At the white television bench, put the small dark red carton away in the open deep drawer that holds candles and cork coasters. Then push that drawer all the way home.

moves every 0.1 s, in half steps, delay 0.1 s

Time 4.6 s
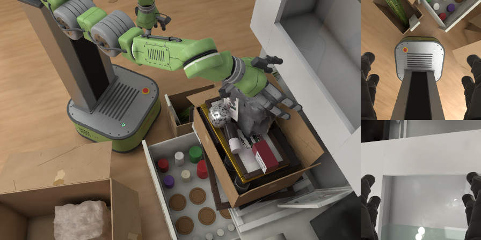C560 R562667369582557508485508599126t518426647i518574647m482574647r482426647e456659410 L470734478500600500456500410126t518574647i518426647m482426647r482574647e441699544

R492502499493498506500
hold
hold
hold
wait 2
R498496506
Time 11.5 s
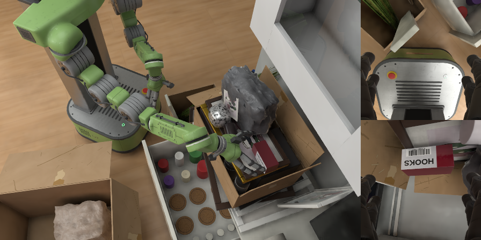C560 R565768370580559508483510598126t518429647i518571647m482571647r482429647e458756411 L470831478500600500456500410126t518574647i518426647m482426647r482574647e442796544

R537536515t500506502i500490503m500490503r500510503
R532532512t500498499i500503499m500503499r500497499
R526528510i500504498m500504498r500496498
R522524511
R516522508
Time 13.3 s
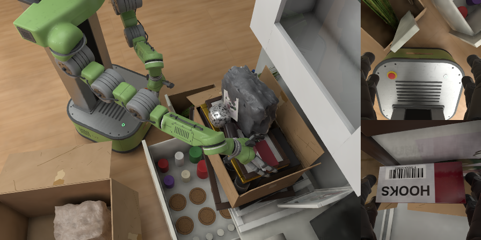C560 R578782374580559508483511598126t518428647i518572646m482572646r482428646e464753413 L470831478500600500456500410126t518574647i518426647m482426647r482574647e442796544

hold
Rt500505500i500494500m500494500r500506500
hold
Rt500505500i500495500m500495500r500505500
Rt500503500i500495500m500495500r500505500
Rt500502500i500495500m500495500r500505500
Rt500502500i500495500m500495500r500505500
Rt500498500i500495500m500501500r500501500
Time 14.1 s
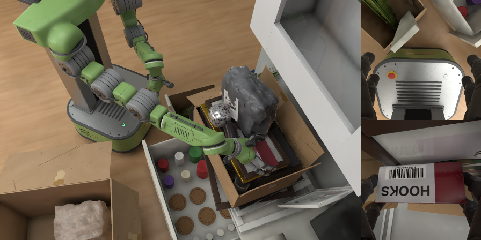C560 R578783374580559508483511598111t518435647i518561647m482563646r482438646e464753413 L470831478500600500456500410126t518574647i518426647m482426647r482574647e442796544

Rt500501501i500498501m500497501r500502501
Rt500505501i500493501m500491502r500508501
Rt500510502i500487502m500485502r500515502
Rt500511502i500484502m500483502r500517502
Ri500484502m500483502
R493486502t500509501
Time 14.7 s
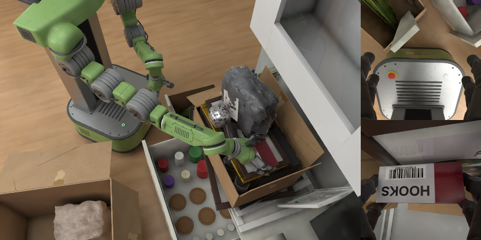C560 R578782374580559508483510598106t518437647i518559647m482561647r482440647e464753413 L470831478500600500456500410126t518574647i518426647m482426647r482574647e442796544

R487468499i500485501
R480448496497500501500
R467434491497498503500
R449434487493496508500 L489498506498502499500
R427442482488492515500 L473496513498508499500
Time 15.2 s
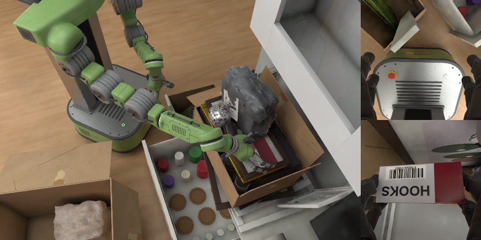C560 R572771372579561507482512598106t518437647i518559647m482561647r482440647e461751412 L470831478500600500456500410126t518574647i518426647m482426647r482574647e441797545

R412450478485490522500 L457492522496514499500
R403458475482488525500 L444488532496516499500
R400472476481486527500 L446488533496516499500
R399488478480486529500 L457488526496514499500
R405512484478486530500 L473492519497508501500
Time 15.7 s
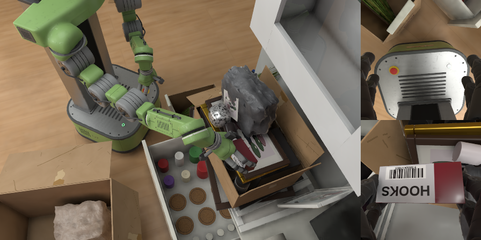C560 R547761366564577503469523592106t518437647i518559647m482561647r482440647e453747409 L458829485502600496445498417126t518574647i518426647m482426647r482574647e437797556

R413538492478486530500
R423562498478486530500
R434580504480486529500 L500498500
R445592508481486527500
R453598511481486527500
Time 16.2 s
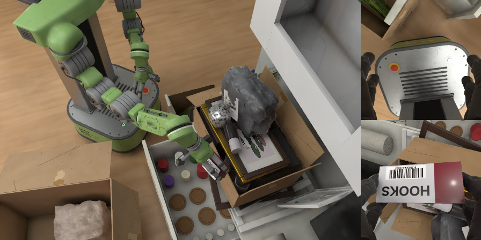C560 R525776364543590492451531582106t518437647i518559647m482561647r482440647e448760414 L456828486501600495443497418126t518574647i518426647m482426647r482574647e437796557

R460602514483488526500 L499500502
R464604516484490524500
R467604517483490521500
R472604517484490519500
R474604518486490520500
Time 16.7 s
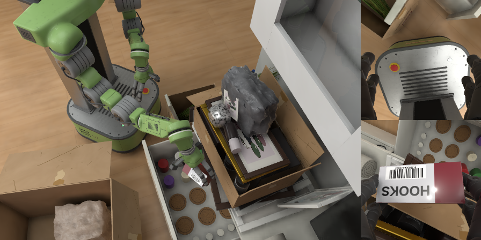C560 R514805367525595480436531570106t518437647i518559647m482561647r482440647e444781423 L456828486501600495443497418126t518574647i518426647m482426647r482574647e437796557

R474606518486492520500
R474606516486492518500
R475604514484492518500
R479606511484492518500
R480606507487492516500
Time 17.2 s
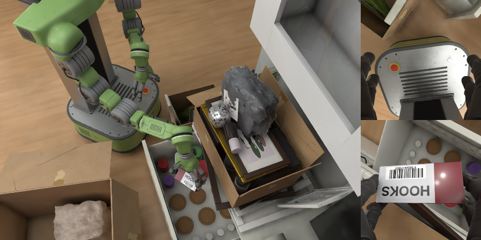C560 R507834370509594468425528560106t518437647i518559647m482561647r482440647e439798432 L456828486501600495443497418126t518574647i518426647m482426647r482574647e437796557

R483606504487492516500
R484608502487492516500
R487608499488492515500
R491608496487492512500
R495606491487494512500
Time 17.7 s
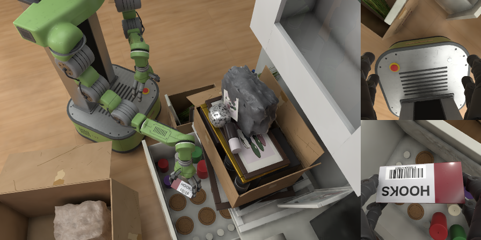C560 R502865370498591458417522551106t518437647i518559647m482561647r482440647e438807436 L456828486501600495443497418126t518574647i518426647m482426647r482574647e437796557

R495606490489494513500
R498594488492494510500
R500576489493496508500
R501548492494498504500
hold
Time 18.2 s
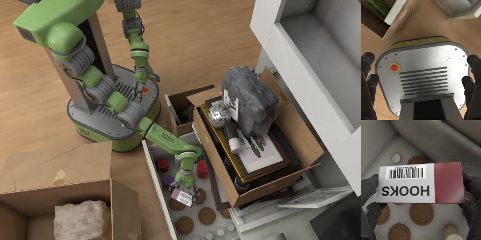C560 R501890367490586450412517545106t518437647i518559647m482561647r482440647e447803432 L456828486501600495443497418126t518574647i518426647m482426647r482574647e437796557

R500500500
hold
hold
hold
hold
R501498498
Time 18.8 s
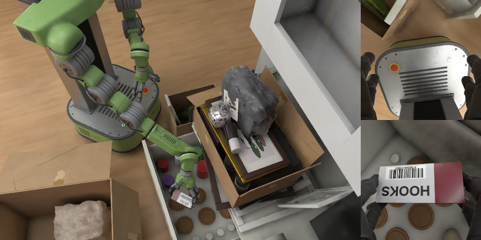C560 R501891367491586449413517545106t518437647i518559647m482561647r482440647e447803432 L456828486501600495443497418126t518574647i518426647m482426647r482574647e437796557

hold
hold
hold
R500500500 L497502501
R500508500e497516501 L499510502e501510498
R499522502e497532503 L500524500e501524498
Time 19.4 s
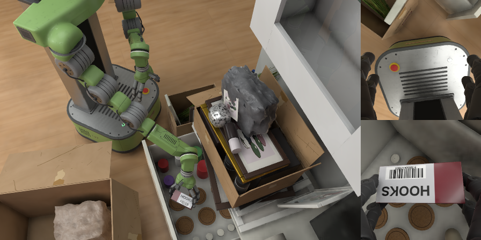C560 R502892367490586449413517545106t518437647i518559647m482561647r482440647e448802432 L455828487501600496443497418126t518574647i518426647m482426647r482574647e437797558

R499536502e497540501 L500536500e501536498
R500542500e503540499 L500544500e501544498
R500552500e509536495 L499554502e501552498
R500552500e509536495 L499554502e500554500
R500544500e503542499 L499546502e501546498
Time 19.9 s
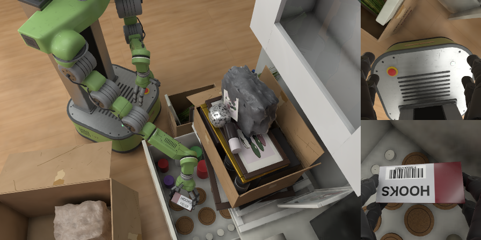C560 R502904367490586449413517545106t518437647i518559647m482561647r482440647e449815431 L456841487501600496443497418126t518574647i518426647m482426647r482574647e437810558

R499542502e500544500 L498542499e501544498
R499540502e500544500 L497542501e501542498
R500538500e497544501 L499540502e501540498
R500540500e500542500 L500542500e501542498
R498542499e500542500 L500544500e501544498
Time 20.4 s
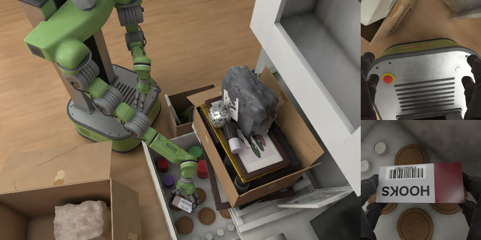C560 R502916367491586449413517545106t518437647i518559647m482561647r482440647e449827431 L455853486501600496443497418126t518574647i518426647m482426647r482574647e437822557

R500542500e500542500 L499542502e501544498
R500542500e500544500 L499542502e501542498
R500538500e497546501 L500540500e501540498
R500532500e492548503 L500534500e501534498
R500520500e491540505 L499522502e501524498
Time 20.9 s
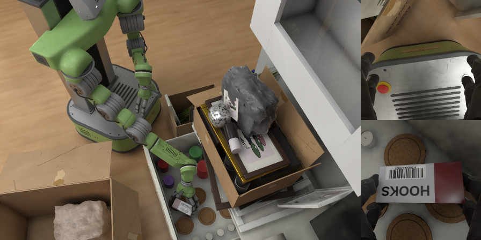C560 R502928367491586449413517545106t518437647i518559647m482561647r482440647e448840432 L456865486501600496443497418126t518574647i518426647m482426647r482574647e437834557

L499510502
hold
hold
hold
Rt500508501i500489501m500488501r500512501
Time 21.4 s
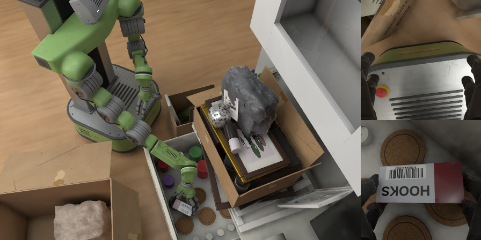C560 R502930367490586449412517545109t518436647i518560647m482562647r482439647e448842432 L456867487501600495443497418126t518574647i518426647m482426647r482574647e437835557

Rt500503501i500496501m500495501r500505501
Rt500499500i500501500m500501500r500499500
R497502501t500499500i500501500m500501500r500499500
Rt500499500i500501500m500502500r500498500
Rt500498500i500502500m500502500r500498500
Rt500496500i500506500m500505500r500495500
Rt500492500i500510500m500511500r500491500
Rt500495500m500512500
Rm500509499
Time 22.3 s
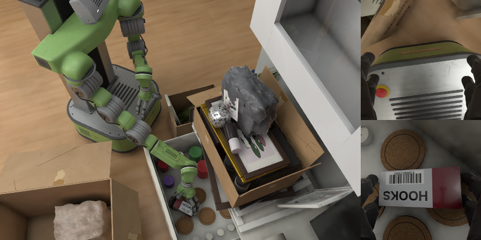C560 R502930367490586449412517545122t518429647i518567647m482568647r482432647e448842432 L456867487501600495443497418126t518574647i518426647m482426647r482574647e437835557

Rt500501500i500501500
hold
R499500502m500501499
R506482502m500499500
R512456503
R516426504501502496500m500497501
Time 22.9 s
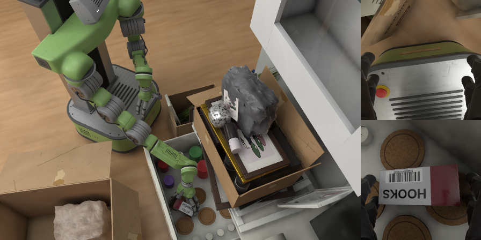C560 R503927367490586449413517545126t518428647i518572647m482576646r482428647e446843433 L456867487501600495443497418126t518574647i518426647m482426647r482574647e437835557

R514406508503504497500m500496501
R510396508508508497500
R501392509511510494500
R490390509514514491500
R483392510517518490500
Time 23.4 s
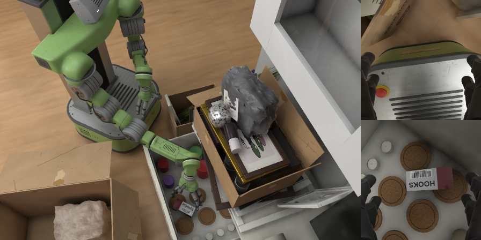C560 R505901369492589456416518552126t518428647i518572647m482572647r482428647e442842435 L456867487501600495443497418126t518574647i518426647m482426647r482574647e437835557

R479392511519518490500
R475392509519518490500
R467396506521520489500
R458400503524522488500
R442410494525522486500
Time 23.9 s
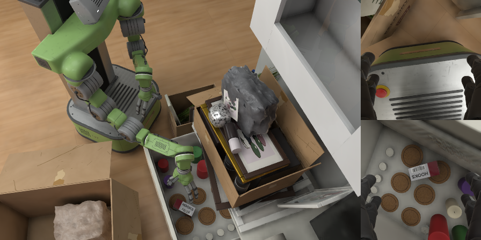C560 R497872372497596473429517568126t518428647i518572647m482572647r482428647e438833430 L456867487501600495443497418126t518574647i518426647m482426647r482574647e437835557

R426426486525522486500
R411454476524522488500
R401478467524522488500
R399502462521520489500
R403522462519518490500
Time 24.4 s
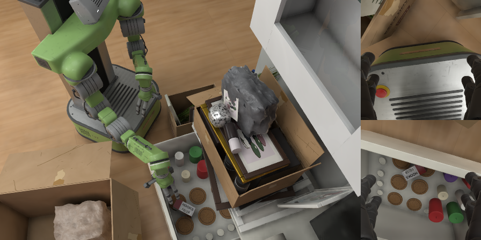C560 R475859367507600494446509584126t518428647i518572647m482572647r482428647e424826425 L456867487501600495443497418126t518574647i518426647m482426647r482574647e437835557

R419546466520520488500
R437564469522522487500
R468578479520520488500e476514484
R498582488515516489500
R514570497512512492500
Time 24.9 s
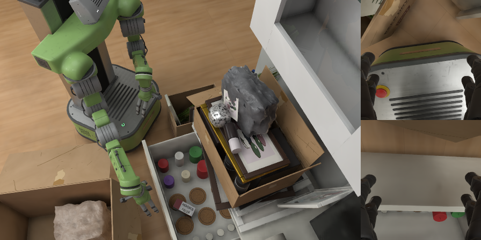C560 R459873360518598510461498592126t518428647i518572647m482572647r482428647e415829421 L456867486501600495443497418126t518574647i518426647m482426647r482574647e437835557

R519552501507508494500
R514528501501504496500
hold
hold
hold
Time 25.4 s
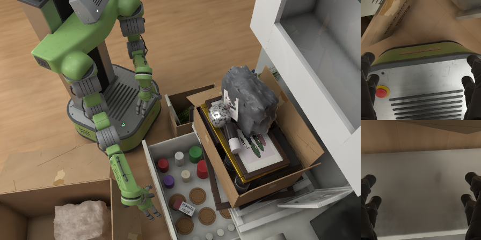C560 R463885359523596515467493594126t518428647i518572647m482572647r482428647e415833419 L456867486501600495443497418126t518574647i518426647m482426647r482574647e437835557

R516498508501502498500
R533500513502502494500
R549502517503500488500
R560502522503500482500
R581502530506502474500
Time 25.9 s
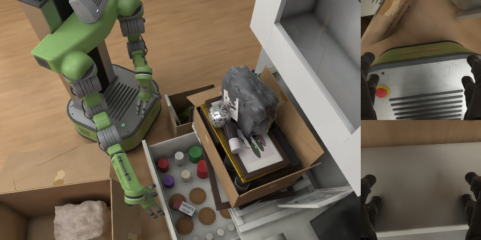C560 R469886362529594516467494594126t518428647i518572647m482572647r482428647e417834420 L455867486501600496443497418126t518574647i518426647m482426647r482574647e437835557

R590502533505502472500 L499500502500500500500
R594502535504502469500
R592502534504500469500m500499500 L500498500
R588502533504500469500
R585500529504502467500
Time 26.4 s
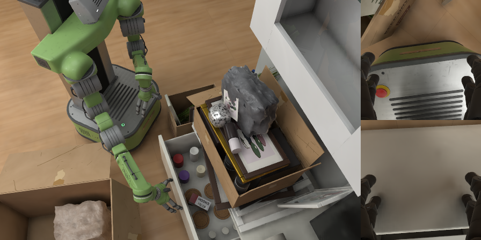C560 R490887369549584521467496594126t518428647i518572647m482573646r482428646e419837422 L455867486501600496443497418126t518574647i518426647m482426647r482574647e437835557

R587498530504500467500
R589498531504500469500m500498501
R591498531504500469500
R589498531504500469500m500497501
R581498530502500473500r500502501
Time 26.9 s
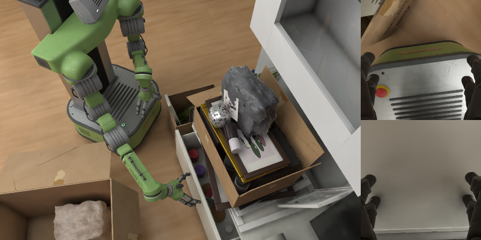C560 R515888377572564526467499595126t518428647i518572647m482573646r482426646e424842423 L455867486501600496443497418126t518574647i518426647m482426647r482574647e437835557

R575498527501500477500r500503501
R570498525502500479500m500496502
R564496523500500483500r500504501
R553496519501500487500r500505502
R542496514500500489500m500495502r500505502
